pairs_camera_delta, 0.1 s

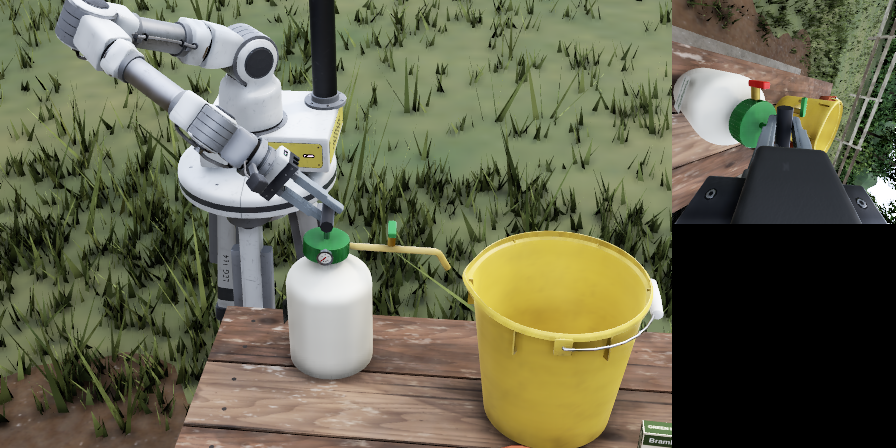R -10 -19 1708, 77 55 33, 64 -64 -43, 21. Camera 1888, -3 -84 -54

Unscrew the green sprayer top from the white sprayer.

position x=+0 y=-1 z=-5 rotation rx=+0.8 ry=+1.6 rz=-2.6 grip=-21
